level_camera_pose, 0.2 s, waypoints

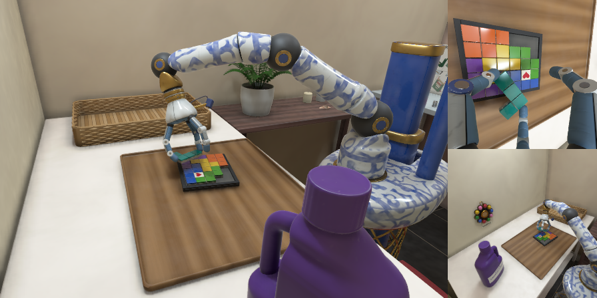R -78 383 800, 33 88 -33, -27 -25 -93, 94, tips 0 -51 147, 51 29 147, -46 29 147. Camera 471, 1 42 91, 100 -2 0
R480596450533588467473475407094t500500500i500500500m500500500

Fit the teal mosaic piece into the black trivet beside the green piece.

R489596449542588479502476403079t500507500i501500500m507494500
